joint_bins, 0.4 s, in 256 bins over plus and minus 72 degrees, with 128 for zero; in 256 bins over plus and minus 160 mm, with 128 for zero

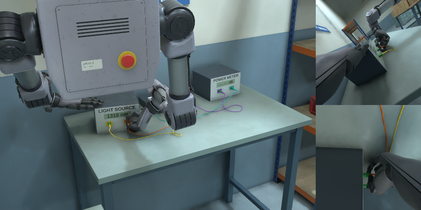R joints 7 8 86 54 -80 131, 503 -161 54, 54 83 -14, -36 8 -93, 0, tips 12 45 105, 22 58 110, 5 45 62, -12 43 56, -28 41 51. L joints 39 -7 44 56 -80 -93, 571 9 75, 3 -40 -92, -2 91 -40, 30, tips 56 -104 74, 30 -144 96, 5 -154 101, -20 -145 95, -44 -122 85. Torso joints 606. Base. Camera -971 153 789, 87 -28 -40, -32 -95 -3

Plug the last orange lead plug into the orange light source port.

129 128 127 128 128 128 0 125 110 139 130 143 140 128 128 133 128 126 133 128 127 131 125 129 143 134 121 134 33 128 128 128 128 128 128 128 128 128 128 129 131 128 128 128 128 128 128 128
